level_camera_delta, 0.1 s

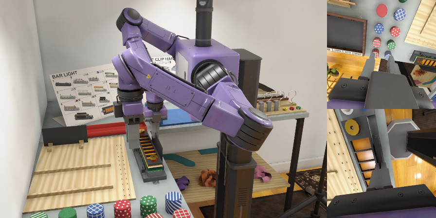R -41 604 1285, -1 100 5, 97 0 24, 2. L -88 407 826, 0 100 0, -24 0 97, 32. Base. Camera 1540, 0 36 93, 100 1 0

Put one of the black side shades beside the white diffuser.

R500503498500499500498 L500500500 B500500500
